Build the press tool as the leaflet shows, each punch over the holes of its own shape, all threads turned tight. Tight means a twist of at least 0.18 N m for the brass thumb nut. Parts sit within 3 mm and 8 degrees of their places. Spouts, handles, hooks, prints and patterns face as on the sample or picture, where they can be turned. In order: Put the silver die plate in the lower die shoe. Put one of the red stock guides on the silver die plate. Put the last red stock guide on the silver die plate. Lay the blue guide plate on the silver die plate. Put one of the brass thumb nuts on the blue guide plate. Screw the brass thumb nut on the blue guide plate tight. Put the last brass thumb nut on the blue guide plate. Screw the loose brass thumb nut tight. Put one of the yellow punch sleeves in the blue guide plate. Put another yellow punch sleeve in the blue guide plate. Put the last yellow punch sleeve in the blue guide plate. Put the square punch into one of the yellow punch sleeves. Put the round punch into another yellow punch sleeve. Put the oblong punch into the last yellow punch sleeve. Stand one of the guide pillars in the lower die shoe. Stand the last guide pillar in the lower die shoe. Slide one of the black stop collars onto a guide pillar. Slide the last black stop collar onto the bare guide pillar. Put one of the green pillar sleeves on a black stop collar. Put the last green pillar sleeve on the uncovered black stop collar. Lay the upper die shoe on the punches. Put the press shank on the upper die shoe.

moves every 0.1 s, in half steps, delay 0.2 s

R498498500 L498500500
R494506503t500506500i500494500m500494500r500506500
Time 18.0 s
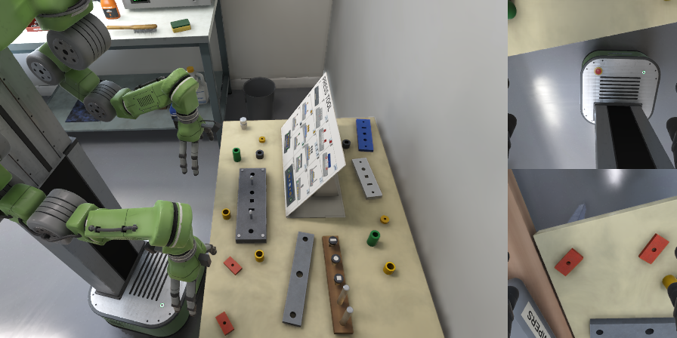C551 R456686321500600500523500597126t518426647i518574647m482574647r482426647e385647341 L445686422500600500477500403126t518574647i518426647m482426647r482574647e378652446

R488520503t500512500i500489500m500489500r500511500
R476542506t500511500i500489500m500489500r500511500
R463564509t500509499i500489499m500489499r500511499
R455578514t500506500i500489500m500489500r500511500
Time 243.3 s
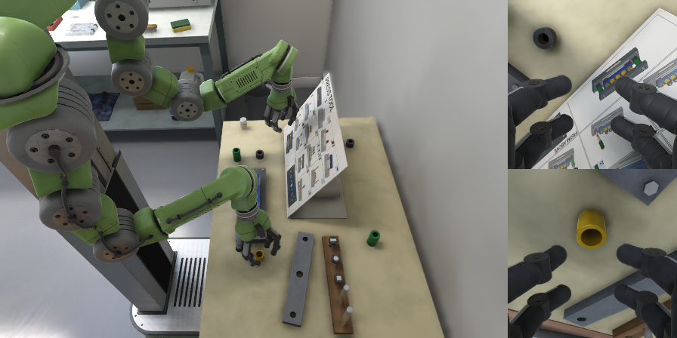C551 R494713348519594472583500556039t519473647i518527647m482526646r482473646e411662337 L512691457500600500576500565033t519525647i518476646m482476647r482524646e440651443

R500506500
R500514500
R498522500
R498528500
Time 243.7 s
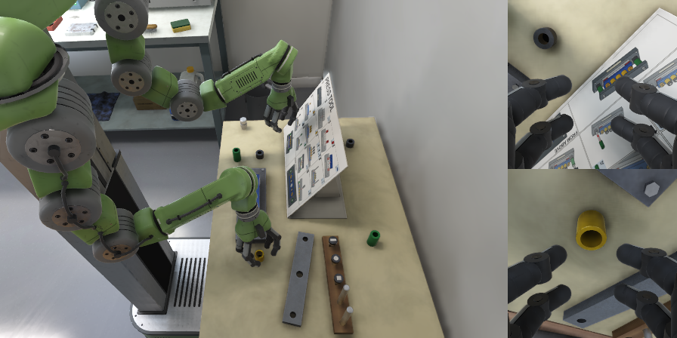C551 R494714348519594472583500556039t519473647i518527647m482526646r482473646e411662337 L512691457500600500576500565033t519525647i518476646m482476647r482524646e440651443

R498524500
R498516500
R498508498
hold
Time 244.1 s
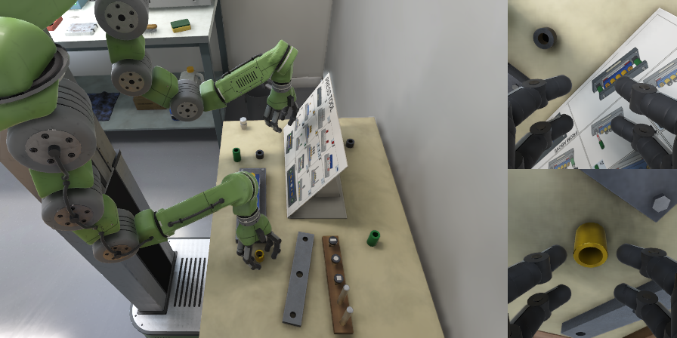C551 R494719348519594472583500556039t519473647i518527647m482526646r482473646e411662337 L512691457500600500576500565033t519525647i518476646m482476647r482524646e440651443

R498500500
hold
Rt500503500i500497500m500498501r500502500
Rt500509500i500491500m500493501r500508500
R496500499t500512500i500487500m500489500r500512500
Rt500512500i500487500m500487500r500512500
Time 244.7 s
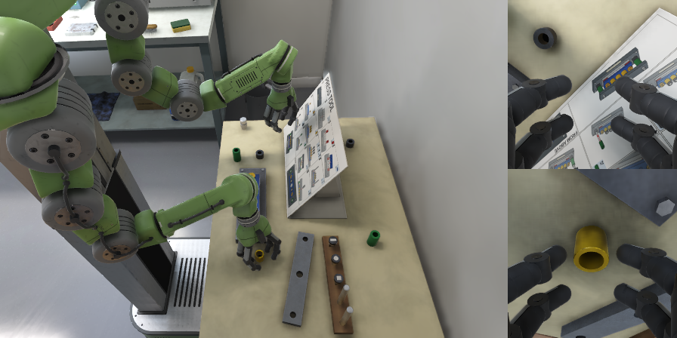C551 R494720348519594472583500556036t519474647i518526647m482526647r482474646e411662337 L512691457500600500576500565033t519525647i518476646m482476647r482524646e440651443

Rt500501499i500497499m500497499r500501499
Rt500508496i500486494m500490496r500509496
Rt500515492i500476488m500482490r500518491
R500492498t500521490i500471485m500477487r500523488
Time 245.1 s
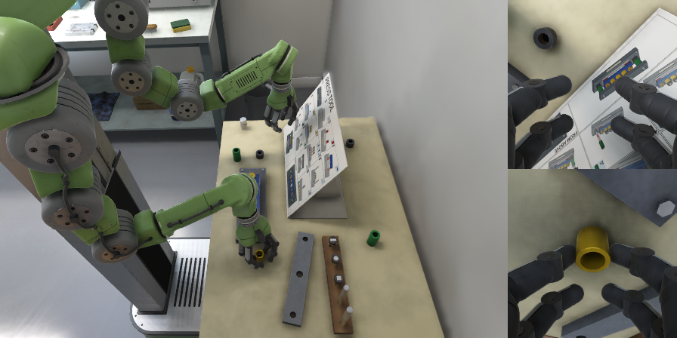C551 R494720348519594472583500556023t519481647i518520648m482515646r482484646e410662336 L512691457500600500576500565033t519525647i518476646m482476647r482524646e440651443

R498482500i500473486m500484491r500516491
R498466500t500522491i500470486m500485493r500515493
R498452502
R496438514500502500500
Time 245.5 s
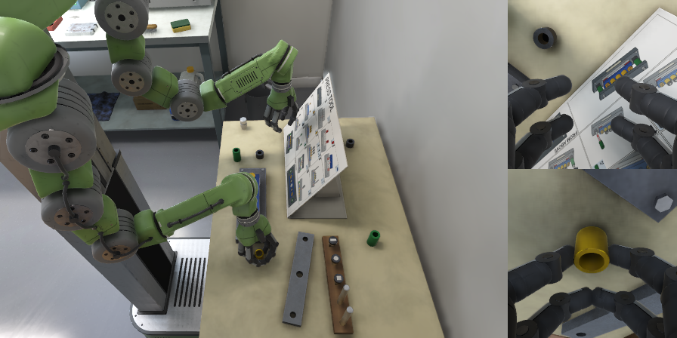C551 R494718348519594472583500556020t519482646i518518646m482505641r482494641e410662336 L512691457500600500576500565033t519525647i518476646m482476647r482524646e440651443

R494432529500506500500
R489434553500512502500
R486442577500516502500
R483454597500520500500
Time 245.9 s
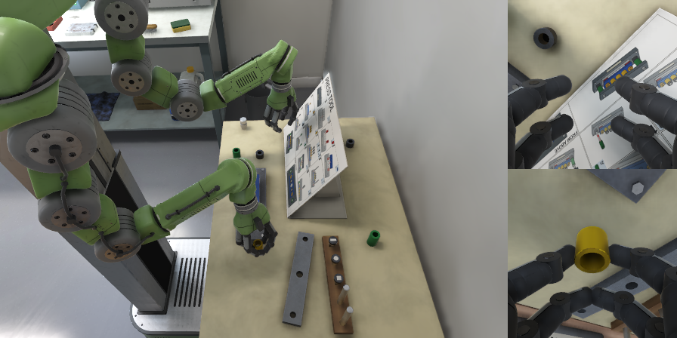C551 R493704353519594472584499554020t519482646i518518646m482505642r482494642e415661338 L512691457500600500576500565033t519525647i518476646m482476647r482524646e440651443

R482464607500522500500
R480480602500520502500
R482494588502516502500
R486514563502512500500e520474529 Le500502500
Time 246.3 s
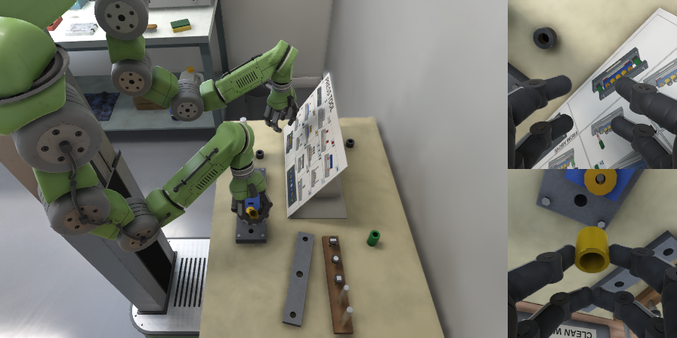C551 R490695374515594469591500541020t519482646i518518646m482505642r482494642e425657346 L512691457500600500576500565033t519525647i518476646m482476647r482524646e440651443

R490528541500510500500e511490520
R493532519e505504509
R497528506
R498516500
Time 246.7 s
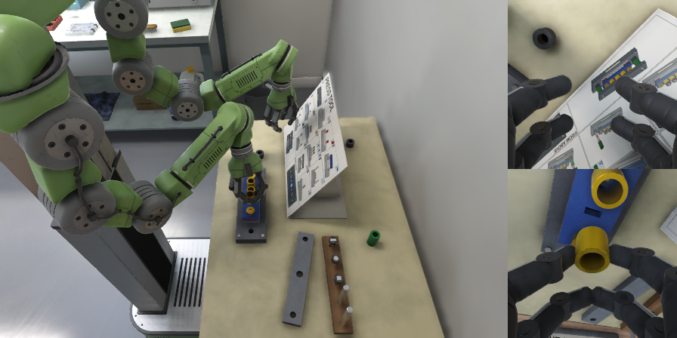C551 R487698386511594467594500534020t519482646i518518646m482505642r482494642e428654351 L512691457500600500576500565033t519525647i518476646m482476647r482524646e440651443

hold
hold
hold
R498502500
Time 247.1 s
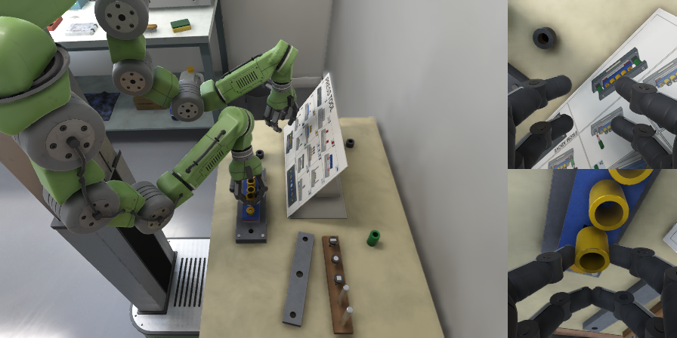C551 R487702387511594467594500533020t519482646i518518646m482505642r482494642e428655351 L512691457500600500576500565033t519525647i518476646m482476647r482524646e440652443

R498506500
R498510500498500500500
R498512500
R496512499
